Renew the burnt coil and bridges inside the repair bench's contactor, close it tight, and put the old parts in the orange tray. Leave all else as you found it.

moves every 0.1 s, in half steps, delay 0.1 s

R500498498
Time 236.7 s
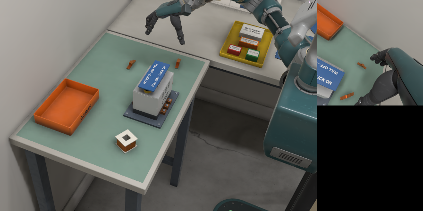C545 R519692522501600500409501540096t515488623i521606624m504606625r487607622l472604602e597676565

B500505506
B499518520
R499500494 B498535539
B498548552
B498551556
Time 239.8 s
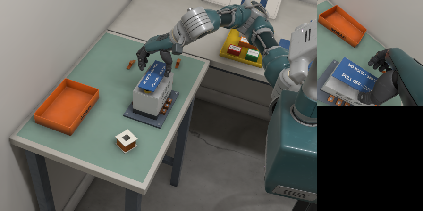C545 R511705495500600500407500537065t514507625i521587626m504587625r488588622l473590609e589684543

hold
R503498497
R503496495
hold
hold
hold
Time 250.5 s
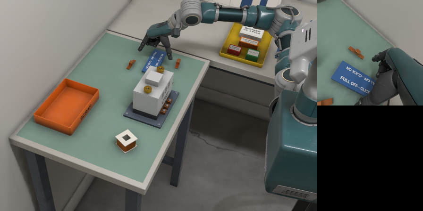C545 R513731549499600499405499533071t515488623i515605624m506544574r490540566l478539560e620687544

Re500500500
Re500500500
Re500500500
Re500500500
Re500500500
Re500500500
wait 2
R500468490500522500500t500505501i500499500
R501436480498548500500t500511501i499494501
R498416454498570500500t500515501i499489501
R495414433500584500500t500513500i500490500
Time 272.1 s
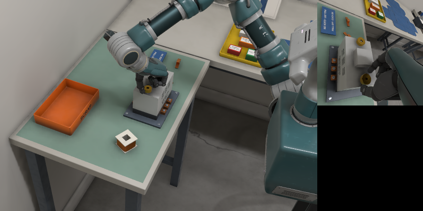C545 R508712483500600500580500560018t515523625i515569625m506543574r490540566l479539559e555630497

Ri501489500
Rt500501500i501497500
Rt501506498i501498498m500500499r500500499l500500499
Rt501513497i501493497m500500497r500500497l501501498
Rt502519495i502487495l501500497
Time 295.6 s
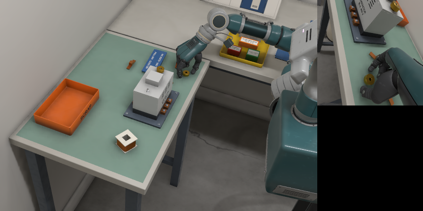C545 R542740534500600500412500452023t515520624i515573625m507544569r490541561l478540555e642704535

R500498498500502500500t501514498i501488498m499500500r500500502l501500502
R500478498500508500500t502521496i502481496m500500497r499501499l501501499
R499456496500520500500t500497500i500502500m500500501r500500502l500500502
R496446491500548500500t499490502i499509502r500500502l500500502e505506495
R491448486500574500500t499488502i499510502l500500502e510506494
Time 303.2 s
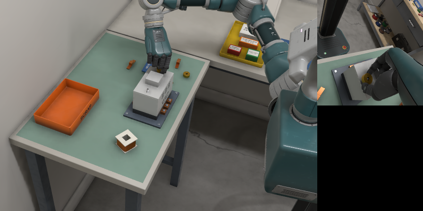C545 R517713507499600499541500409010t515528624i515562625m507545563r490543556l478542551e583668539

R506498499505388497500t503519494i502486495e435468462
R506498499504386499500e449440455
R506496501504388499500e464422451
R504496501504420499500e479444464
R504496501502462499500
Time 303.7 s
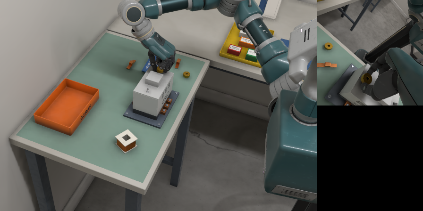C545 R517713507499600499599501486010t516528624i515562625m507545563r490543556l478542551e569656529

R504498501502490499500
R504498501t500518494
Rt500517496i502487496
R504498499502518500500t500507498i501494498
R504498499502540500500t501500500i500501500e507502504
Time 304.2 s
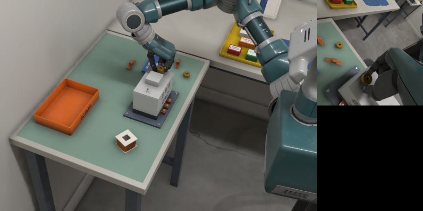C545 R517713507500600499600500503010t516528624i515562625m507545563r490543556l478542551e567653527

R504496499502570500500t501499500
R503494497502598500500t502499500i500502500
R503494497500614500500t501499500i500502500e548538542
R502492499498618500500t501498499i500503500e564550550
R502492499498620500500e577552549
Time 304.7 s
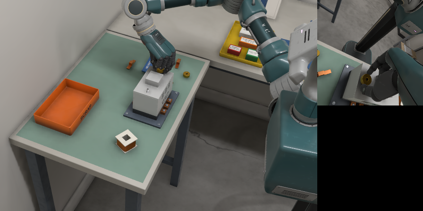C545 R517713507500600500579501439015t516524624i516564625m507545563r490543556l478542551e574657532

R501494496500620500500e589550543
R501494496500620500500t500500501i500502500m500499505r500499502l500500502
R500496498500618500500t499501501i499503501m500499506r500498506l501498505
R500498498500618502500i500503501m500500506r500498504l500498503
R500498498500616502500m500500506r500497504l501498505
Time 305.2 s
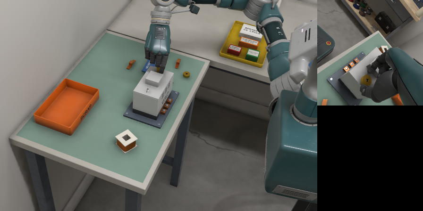C545 R517711507501600500485500401017t516523624i515568625m507544567r490542558l478541553e597669542

R500498498500610502500r500498503
R499498498500602502500i499502500
R499498498500598502500r500500502l500500502
R500498498498598500500m500500501r500500502
R500498500498600500500
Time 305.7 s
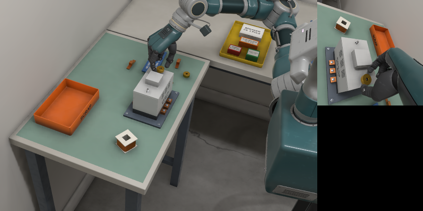C545 R517711507500600500410500457018t515524625i515570625m507544573r490539563l479539558e614678544

R500498500500600500500m500500501r500501501
R500498500500602500500r500501501
R500498500500606500500e444446493
R500498500500612500500
R502498500500616500500e408420473
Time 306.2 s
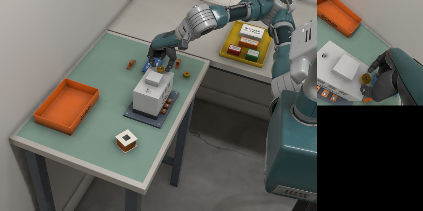C545 R517711507501600499411501545018t515524625i515570625m507543574r490540565l479539559e607672544

R502500499500618500500e400416461
R502498500500620498500
R504498499500620498500e404446451
R504502499500618498500e417458452
R504504499499618498500e429460451
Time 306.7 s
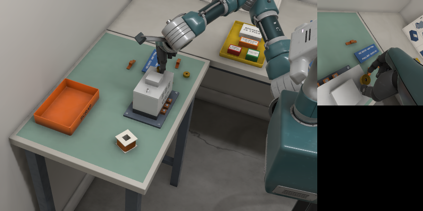C545 R517711508499600499496501600018t515524625i515570625m507543574r490540565l479539559e583654534

R505504497499604498500e448468459
R503502497500576498500e468472468
R503502497500554498500
R503502497500546500500e485490484
R503504497498546500500e487454460
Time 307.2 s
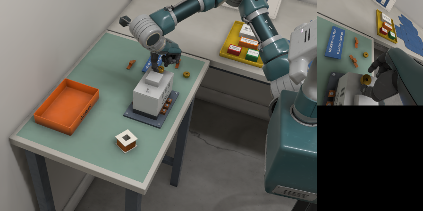C545 R517712508500600500570500572018t515524625i515570625m507543574r490540565l479539559e570646525

R501500496500536500500e492436447
R500496498502518500500
R502498499500504500500
hold
hold
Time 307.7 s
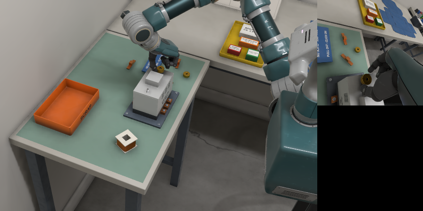C545 R517713508500600500585500552018t515524625i515570625m507543574r490540565l479539559e568637517

Rt500506500i501494500
Rt500512500i501488500
Rt500504499i501497499
Rt500508497i501496498m500500498r500500499l500500499
Rt501514495i502490496m500500497r500500497l501500497
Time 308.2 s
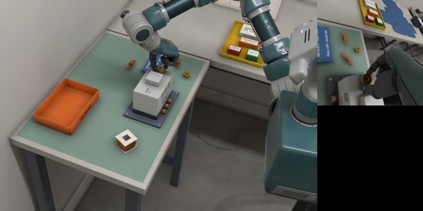C545 R517713508500600500585500552012t515527625i516563626m507544574r490540565l479539559e568637517

Rt501518494i502487495m500500497
R502498500500476500500t501519495i501486496m500500497r500500497e506494499
R502498500500432500500m500500497r500500497l500500498
R502498500501400502500i502487496m500500497l500500498
R502498500502388500500m500500497r500500497l500501498e554516543
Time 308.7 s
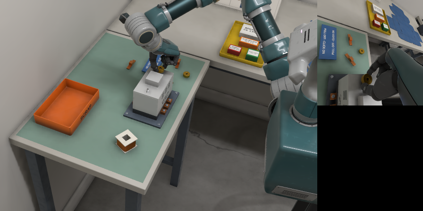C545 R517713508500600500572500569010t515528624i515562624m507544569r490540562l479539556e570636518

R502498499502386500500t501519494m500500497r500500497l500501498e562540561
R500498498500384500500e570570578
R500498498500384500500m500500497r499501498l500501498e580594582
R499498496501386502500e587614577
R501498496501386502500
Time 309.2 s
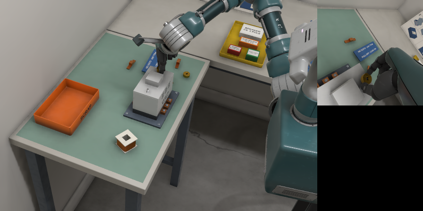C545 R517713508501600499479501598010t516528624i516562625m507544565r490540558l479541553e587649534

R500498498501386502500t501517495i502485495m500501499r500501499l500501499
R501498496502388500500
R501498496502392500500
R501498494501394502500r500502499
R501498494500398502500
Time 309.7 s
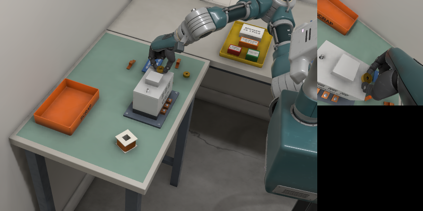C545 R517713508502600500406501535010t516529624i516564625m507545563r490542556l478542551e609673544

R503498495500400502500
R503498495500400502500
R503498495500400500500
R503498497500396500500
R503498495500390500500
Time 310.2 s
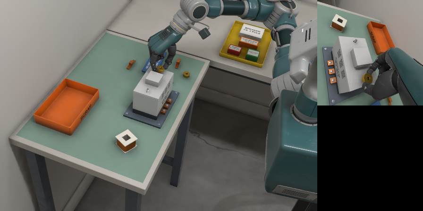C545 R517713507501600500415501447009t514530624i516564625m507545563r490543556l478542551e613678544

R503498495500386500500
R503500495500386500500t504514496i502487496
R505500495500386500500t504516495i502485495
R505498495502386500500
R505498495502384499500e406474470
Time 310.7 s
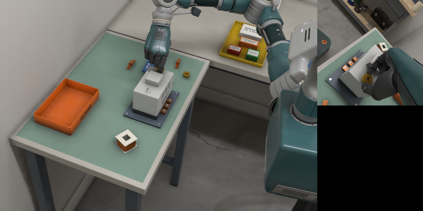C545 R517713507500600500499500400010t515529624i516563625m507545563r490543556l478542551e593671542

R505498497502384499500t501518495e412470465
R505498497502388499500
R505498497502394499500e438472465
R505498497502394499500e453436456
R505498497504390501500e465414449
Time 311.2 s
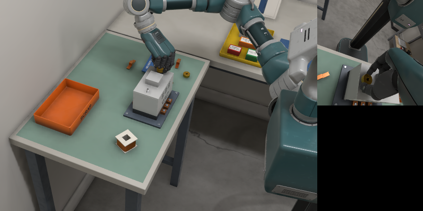C545 R517713507500600499584500446010t518528624i516561624m507545563r490543556l478542551e573665535

R504498499504410501500t498519494e478434460
R504498499502454499500
R504498501
R504498501502498500500
hold
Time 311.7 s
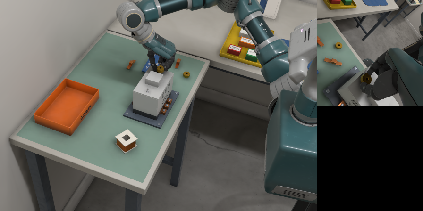C545 R517713507500600499600500502010t517528624i516562624m507545563r490543556l478542551e568652527

hold
R503498497500500500500
hold
R502498499
Rt498519494
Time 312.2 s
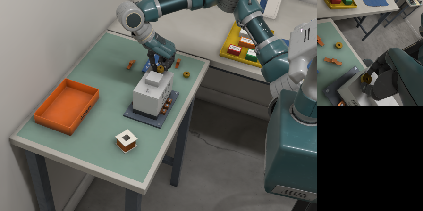C545 R517713507500600498600500503010t517528624i516562624m507545563r490543556l478542551e568653527

R502498499504510501500t498511497i501492497
R504498499504530501500t500502500i500499500
R504498499504558501500t500499500i500501500e514504509
R505496497502588500500t501499500i500501500
R503494497502610500500t501499500i500502500e543528535
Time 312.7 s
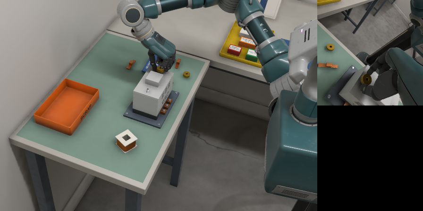C545 R517712507500600500596500474014t516525625i515563624m507545563r490543556l478542551e569653528

R502494499500618500500t501499499i500503500e559548548
R502494500500620500500t501499499e574556552
R500494498500620502500
R500494498500620502500t500499500i500502500m500499504r500498504l501498502e595550540
R500494498500618502500t499500501i500503501m500498507l500499503
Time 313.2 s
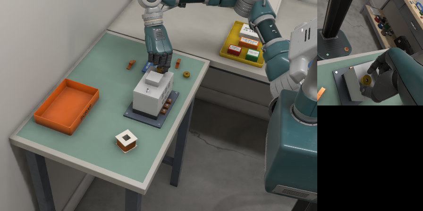C545 R517711507500600500525500403017t517523624i515566624m507545563r490543556l478542551e585663538

R500498498500618500500m500498507r500498507l501498506
R500498498500616500500t499501500i500502501m499500506l500499504
R500500498500612502500t499501500m499501505
R499498498499606504500m500500502r500500502l500500502
R499498498500602502500m500500502r500500502
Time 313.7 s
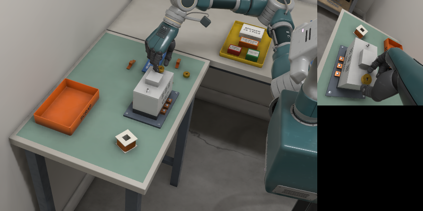C545 R517711507501600500429501429017t516524625i516569626m506543573r490541563l478540557e608675544

R500498498500598500500r500500502
R500498498500598500500m500501501l500500501e513500499
R500498500500600502500r500500501
R500496500500602502500
R500498500500604500500
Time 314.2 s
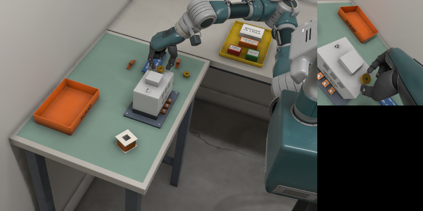C545 R517711507500600500401500511017t515524625i516569626m506544574r490540566l478539559e614677544

R500500500500610500500
R502500499500614500500
R502498499500618500500e400426469
R502498500500618498500e399422456
R504500501500618498500
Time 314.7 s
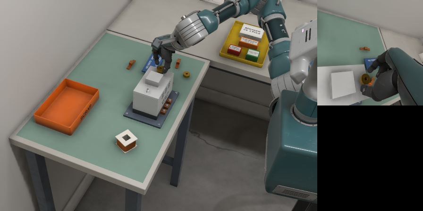C545 R517711508499600499457500590017t515524625i516569626m506544574r490540566l478540559e595662540

R504500499499620498500e412458455
R505504497499620498500e425458452
R505506497499612498500e441462454
R505504495500586498500e461468462
R503502497500562500500e477478476
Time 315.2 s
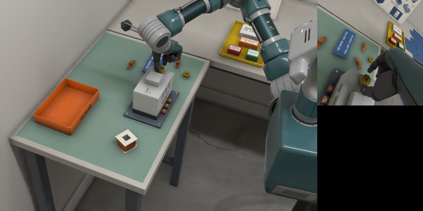C545 R517712508500600500555500583018t515524625i516569626m506544574r490540566l478540559e574648528

R502502499500550500500
R503504497498546500500e486472472
R501504496498540500500e488438446
R501496496500524500500t500501499
Re498480483
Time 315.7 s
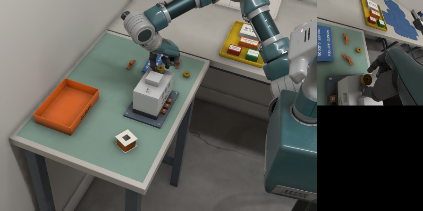C545 R517713508500600500585500553018t515524625i516569626m506544574r490540566l478540559e569639519

R504500501500502500500
hold
hold
Rt500499501i499496500
Ri500490500
Rt500503500i500497499
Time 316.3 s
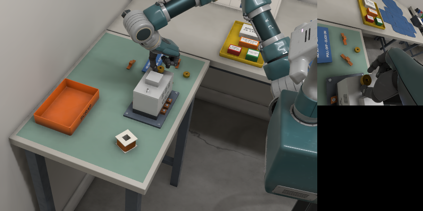C545 R518713508500600500586500552018t515523624i515569626m506544574r490540566l478540559e569636517

Rt501512498i501491498m500500498r500500499l501500499
Rt501520495i502486495m500500497r500500497l501500497
Rt502522494i503483494m500500497
R502498499500490500500m500500497r500500497
R502498499500450500500m500500497r500500497l501500498
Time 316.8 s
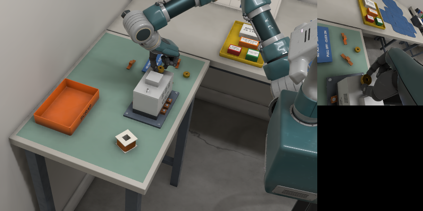C545 R518713508500600500586500552011t515526624i516560624m507544571r490540563l479540557e569637517

R500498500502410500500m500500497l501501498
R500498500502390500500m500500497r500500497l500501498
R499498498500386500500m500500497l500500498e557534554
R499498498500386500500m500500497r500501497l500500498e566560571
R499498498501388502500e574582579
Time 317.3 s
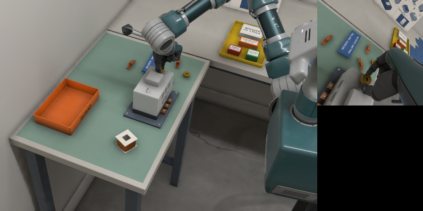C545 R517713508500600500527500596010t516527624i516561625m507544567r490540559l479540554e578639524

R499498496501388502500m500500497l500501498e583600577
R499498494500388500500m500501498r499501498e591616570
R501498496502388500500
R501498496502388500500
R501498494500390500500
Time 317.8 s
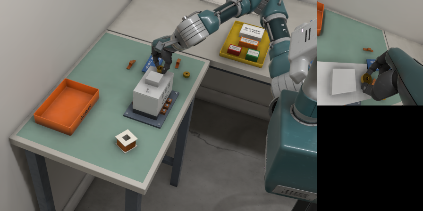C545 R517713508501600500432501573010t516528624i516562625m507545563r490542556l479541551e599663541

R501498494500394500500t501516495r500501499l500501500
R503498495500398502500
R503498495498400500500
R503498495498402500500
R504498493498402500500
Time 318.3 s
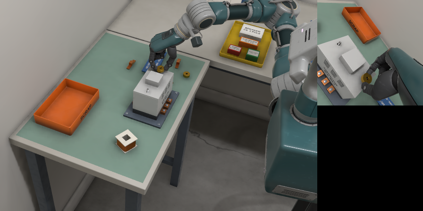C545 R516713508500600501401500487009t515529624i516563625m507545563r490543556l478542551e614679544

R503498495498398500500
R503498495499392498500
R505498495500388498500
R505498495500386498500
R505498495499386498500
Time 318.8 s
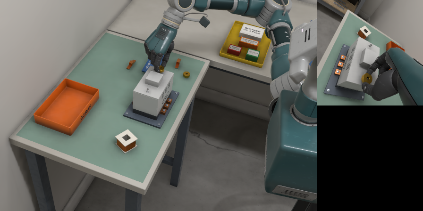C545 R516712507500600501452501412009t514529624i516563625m507545563r490543556l478542551e605675544

R505498495499386498500t503515496i503481493e398472479
R505498495500386498500
R505498497502386499500e409470467
R506498499502388499500
R506498499502394499500t504518495i502483494e432476466
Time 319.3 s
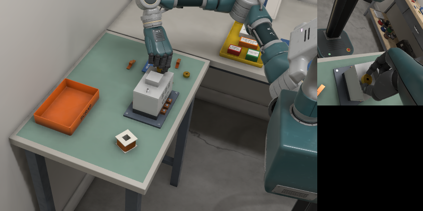C545 R517713507499600500550500414010t514528624i516561625m507545563r490543556l478542551e581668539

R504498499500398498500e447452461
R502498499502396500500e458422451
R502498500502398500500e470422452
R504496501502432499500
hold
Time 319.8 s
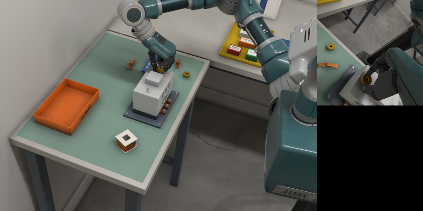C545 R517712507499600500600501491011t516527625i516560625m507545563r490543556l478542551e568654528

R502498500500496500500t500519494i502485494
hold
hold
R503498497500500500500
hold
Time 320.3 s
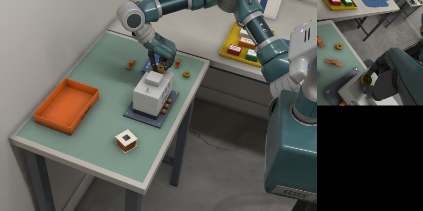C545 R517712508500600500600500503011t514527624i516560624m507545563r490543556l478542551e568652527

hold
hold
R500498498500526502500t502517496i502487496
R501498496500554502500t501507499i501495499e508506508
R501496496500584502500t500499500i500500499
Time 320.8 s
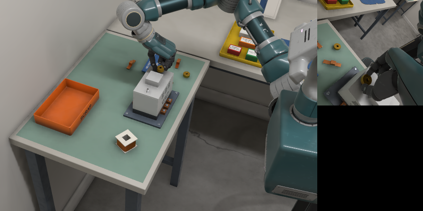C545 R517712507500600500600500492011t514527624i516561625m507545563r490543556l478542551e568653527

R501494496500604500500t501499500i500501500
R501494496500616500500t501498500i500501500e552542543
R499492496500620502500t501498500i500502500e568556551
R500492498498620501500t501497500i500503500e581550547
R501494496498618501500t500498500e589554543
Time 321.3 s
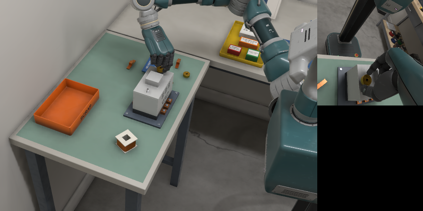C545 R517711507500600501550501414016t514523625i516563625m507545563r490543556l478542551e579660536

R499494496498618501500
R499498498500618502500i500502500m500499504r500498503l500500502
R499498498500616502500t500501500i499503500m500500506r500498506l501498505
R499498496500614502500m500500506r500499504l501497505
R499498498500608502500i500502501r500501505l501498505
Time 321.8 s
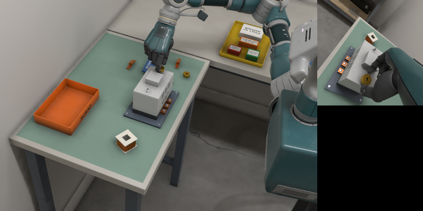C545 R517711507501600501449501414019t515522625i515568625m507544568r490541560l478541554e603672543

R500498498500602502500t500501500r500500505l500500503
R500498498500598502500i500501500m499500502l500500502
R500498498500598502500l500500502e521504499
R500498498500600502500m500500502
R500498500500600502500m500500502
